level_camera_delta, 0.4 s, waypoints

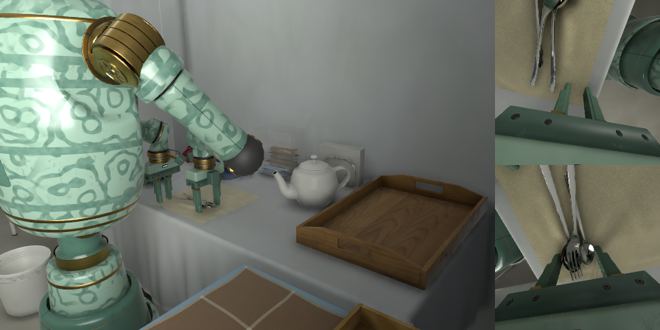R -141 480 1096, 0 100 0, 69 0 72, 61. L -283 470 1150, 0 100 0, -69 0 -73, 24. Base. Camera 495, -1 31 95, 100 5 0

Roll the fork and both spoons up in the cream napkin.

R500495500500500500500 L500500500500500500500 B500500500
